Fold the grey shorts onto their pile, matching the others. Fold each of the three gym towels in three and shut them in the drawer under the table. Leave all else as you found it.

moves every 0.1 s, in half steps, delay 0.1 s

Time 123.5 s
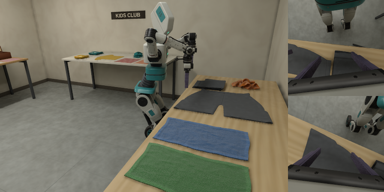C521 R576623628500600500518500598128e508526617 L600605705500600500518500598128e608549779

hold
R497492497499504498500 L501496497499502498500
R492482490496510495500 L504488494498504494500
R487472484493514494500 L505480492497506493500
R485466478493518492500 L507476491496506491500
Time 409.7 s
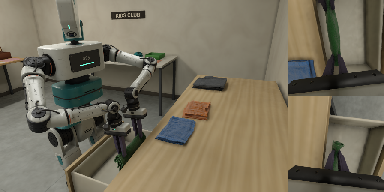C521 R464660460513599494410514542014e390588428 L484660502513599494410514542015e503570572

R498536501499500498500 L498536501
R493534503 L493536505
R487534505501500502500 L490534506501500502500
R483532507502500506500 L484530508502500506500
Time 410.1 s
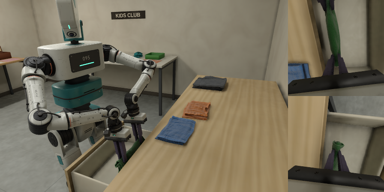C521 R463668461513599494410515542014e389591429 L483668503513599494410514542015e501574571

R481528507502500506500 L482528509502500506500
R478524509502500506500 L478526511503500507500
R476522509503500507500 L476522511505500507500
R476520509504500511500 L475520512505500509500e495506493
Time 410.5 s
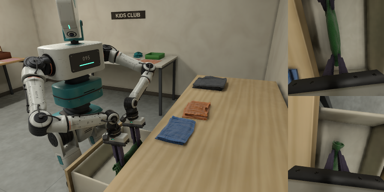C521 R459674463509600496410510542014e388593431 L479674505508600496410509542015e500578571

R473520513505500513500 L473520513506500510500
R471518513504500511500 L473518513505500513500
R471516513506500510504 L471516513505500513500
R473514513506500510500 L473514515506500510500
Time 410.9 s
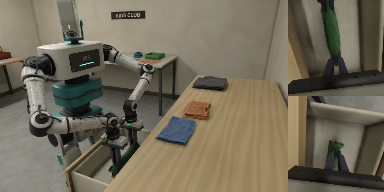C521 R454678465501600499409502542014e388594432 L474678507501600499410501543015e499579570

R473516513504500511500 L473514513506500510500
R473516513504500511500 L473514513504500511500
R472514511504500511500 L473514513504500511500
R475512512504500511500e503500501 L475514512504500509500
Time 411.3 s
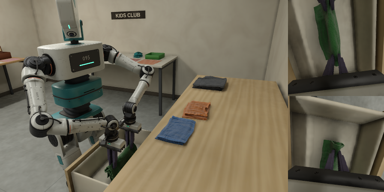C521 R448681468493600503410493542014e388596433 L468681510493600503410492542015e498582570

R475512512504500509500 L475512512505500509500
R476510511504500509500 L475512512505500509500
R476510509504500509500 L475510512504500509500
R476510511505500509500 L476510511504500509500
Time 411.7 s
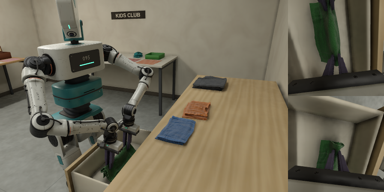C521 R442684471485599507411484542013e388597433 L461684513485599507411484542015e497585571

R476510511505500509504 L480508510504500509500
R478508509504500509500 L480508510505500507500
R480506510503500507500 L480508510505500507500
R489504504 L488504507
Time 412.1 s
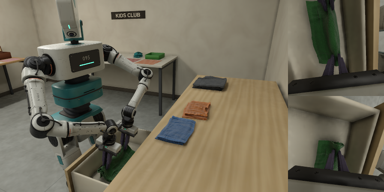C521 R438686473480597510412478541013e387598434 L457686515480598510412478542015e496586571

L496500501
hold
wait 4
R500500500
R500504500 L503506501
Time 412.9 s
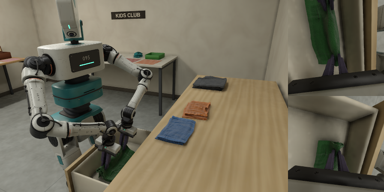C521 R436687474478597510412476541013e387598434 L456686515478597511412476541015e495587570

R500510500499500503500 L504512500
R502514499 L504516500498500501500
R506514498500500500500 L504514499
R507514497499500498500 L507514497499500498500
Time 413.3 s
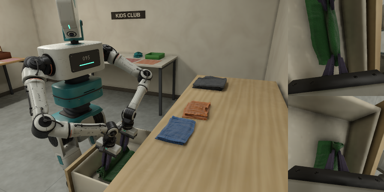C521 R437689473478597510412475541013e388599436 L457689515478597510412476541015e495588571

R509512495499500496500 L509512496
R512512493498500494500 L511510496499500496500
R514510492498500494500 L515510494497500493500
R515508494495500493500 L517510493497500493500
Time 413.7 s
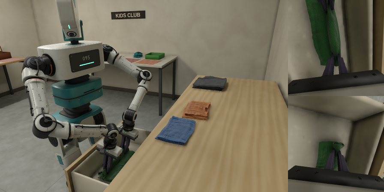C521 R439692472481598509412479541013e388600436 L459692514481598509412479542015e494589570

R512506493495500493500 L515506494497500493500
R507504495 L509504496
R503502497499500498500
hold
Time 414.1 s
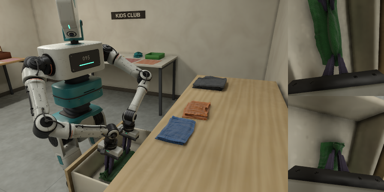C521 R441692471484598507411482542013e388600437 L461693513484598507411482542015e494589570

hold
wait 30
R504502499498500494539 L504500500498500494537
R507502495496500491500 L507500497496500491500
R509502495496500489500 L509500496496500489500
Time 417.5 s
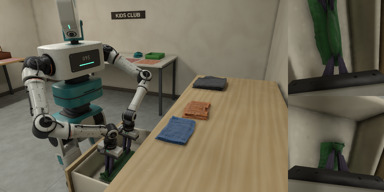C521 R442693471486599507411485542013e388600436 L461692513486599506411485542015e494589570

R510502494493500488500 L509502496495500487500
R509500496493500488500 L509500496495500487500
R509500496495500487500 L509500495496500489500
R509500496496500489500 L509500495496500489500
